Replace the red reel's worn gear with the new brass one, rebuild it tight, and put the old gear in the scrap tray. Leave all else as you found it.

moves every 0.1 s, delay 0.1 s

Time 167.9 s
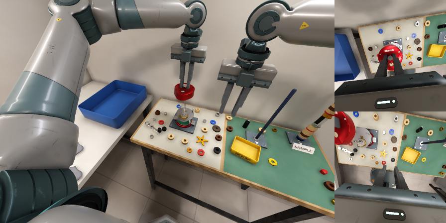C543 R555578329500600501593500463029e622512277 L521581374500600501593500463019e438513355

R548491448 L504536495
R548491448 L501533498
R548491448 L499525499
R549492448e537508439 L499514499
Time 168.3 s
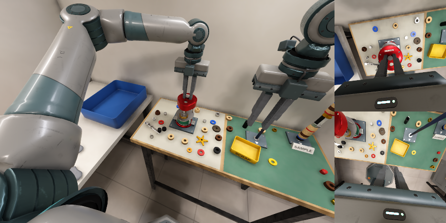C543 R571575312500600501593500463029e638512259 L524593371500600500593500463019e440519357

R548492448e534509437 L499505499
R548492449e530510436
R543492454
R534494463
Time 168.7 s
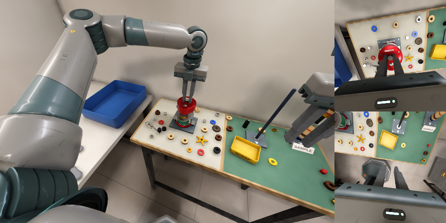C543 R588573295500600501593500463029e649515238 L523597371500600500593500463019e439521358

R523496475
R511497487
hold
hold
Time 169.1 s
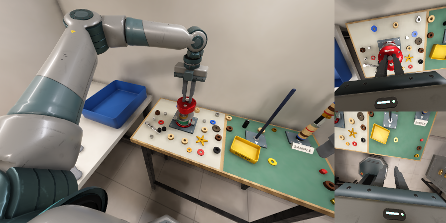C543 R597571286500600500593500463029e654518225 L523597372500600500593500463019e439521359

R499499499500500500500
hold
hold
hold
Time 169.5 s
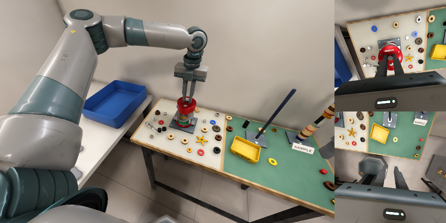C543 R597571285500600500593500463029e655518224 L523597371500600500593500463019e439521358

hold
R498499500
R497499501 L498499500
hold
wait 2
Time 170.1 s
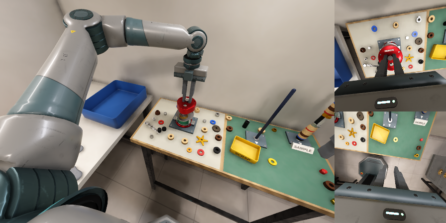C543 R597571286500600500593500463029e654518225 L523597372500600500593500463019e439521359

hold
L499503499
L499506500
L499511500e504505502
L499514500e503505502
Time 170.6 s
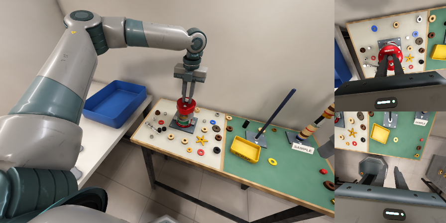C543 R597571286500600500593500463029e654518225 L523598372500600500593500463019e439522359

L499515499
L499514499
L499512499
L499511499
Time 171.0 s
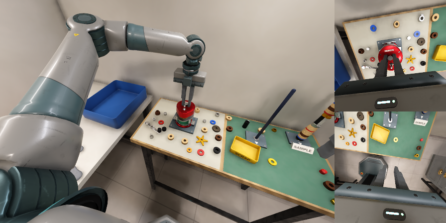C543 R597571286500600500593500463029e654518225 L523604372500600500593500463019e439524359

L499510499
L499508499
L499506499
L499505499
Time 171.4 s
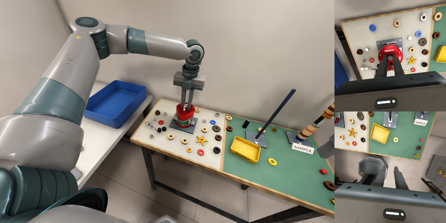C543 R597571286500600500593500463029e654518225 L523607372500600500593500463019e440526360

hold
hold
hold
L500500499500501500510
hold
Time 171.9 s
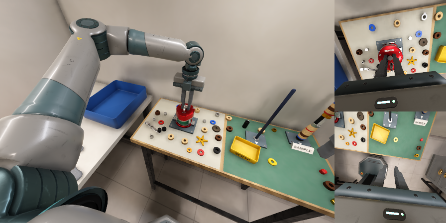C543 R597571286500600500593500463029e654518225 L523608372500600500593500463019e439527360

hold
hold
L499498500
L499490500
L498481501500502500500
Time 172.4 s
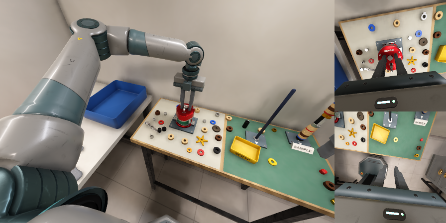C543 R597571286500600500593500463029e654518225 L523608372500600500593500463029e440527360

L493472505500512500500
L487471511500524500497e490493497
L477483521500532500500e483500498
R499499499 L468498529500535500500
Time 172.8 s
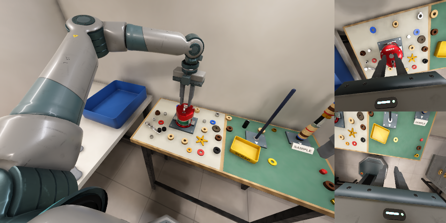C543 R597571286500600500593500463029e654518225 L521601373500600500588500452029e438524359

L459512534500537500500
L452518533501540500500
L446521521501543500500e457520496
L442522506501545500500
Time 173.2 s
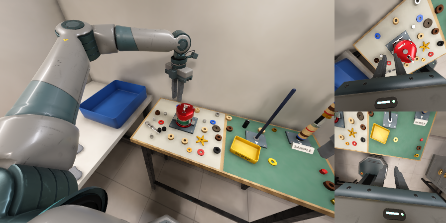C543 R597571286500600500593500463029e654518225 L510602384500600499560499420026e428529359

L442522488500545500500
L445523477500543501500
L453529473500543501500
L462537475500542501500e463521488
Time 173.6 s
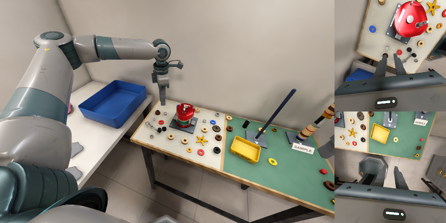C543 R597571285500600500593500463029e655518225 L491610383501600500513500401026e410535355

L475538483500536500500e478520493
L487533490500527500500e489515497
R500500499 L495520496500515500500
L499510498500507500500
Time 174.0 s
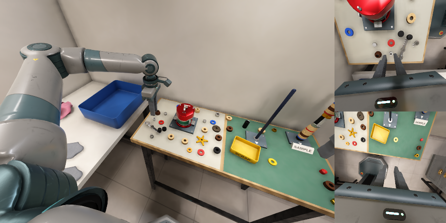C543 R597571286500600500593500463029e655518225 L481622377500600500471500404026e400542352

hold
hold
hold
hold
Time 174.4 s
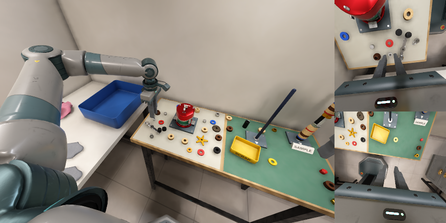C543 R597571286500600500593500463029e655518225 L480625376500600500465500406026e400543352

hold
hold
L501498499
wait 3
L499505499
L499512499
L499519499
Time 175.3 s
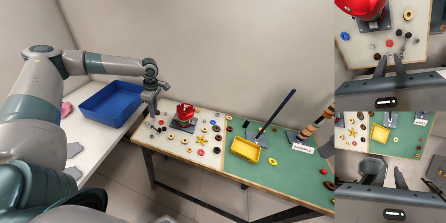C543 R597571286500600500593500463029e655518225 L481625376500600500465500406026e400543352

L500521499
L500519499
L500514499
hold
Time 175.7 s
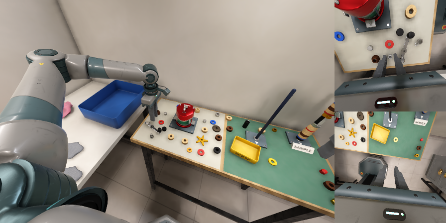C543 R597571286500600500593500463029e655518225 L481632376500600500465500406026e401546353

hold
hold
L500499499500500500474
hold
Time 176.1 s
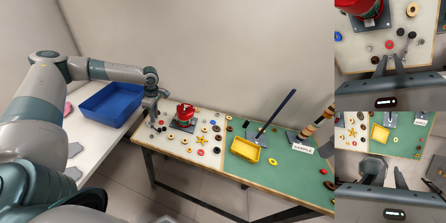C543 R597571286500600500593500463029e655518225 L481634376500600500465500406026e401547353

hold
hold
L500498499
L500493499
L500487499
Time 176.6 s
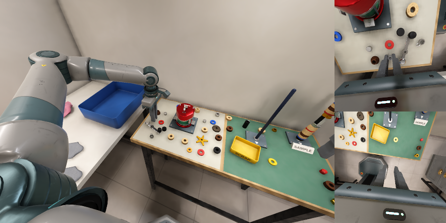C543 R597571286500600500593500463029e655518225 L481634376500600500465500406014e401547353

L499483499
L499483499
L499487499
hold
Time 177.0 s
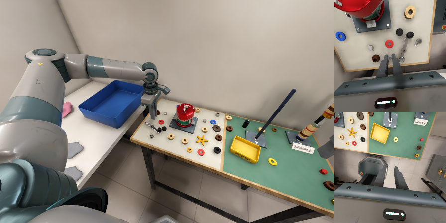C543 R597571286500600500593500463029e655518225 L480629376500600500465500406014e400545352

hold
hold
hold
L501490499500494500500e504493501
L503480498500486500500e503487500
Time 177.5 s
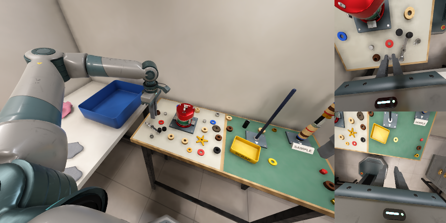C543 R597571286500600500593500463029e655518225 L480628376500600500465500406014e400545352

L510465496500473500500
L518455493500463500500
L531452490500456500500
L540455487500454501500
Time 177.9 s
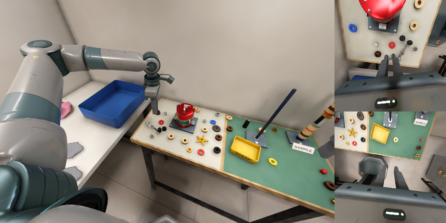C543 R597571286500600500593500463029e655518225 L484616375500600500496500400014e402539352

L548459485500454500500e544470511
L550461483500455500500
L552462483500455500500
L550463483500456500500
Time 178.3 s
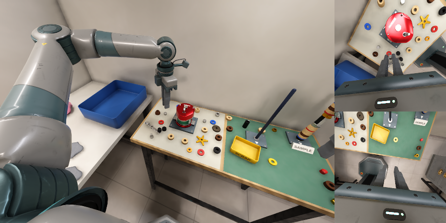C543 R597571286500600500593500463029e654518225 L500603370500600500547500412014e414530356

L547466484500459500500
L542470486500462499500
L533481489500467499500e532481499
L523494492500471499500
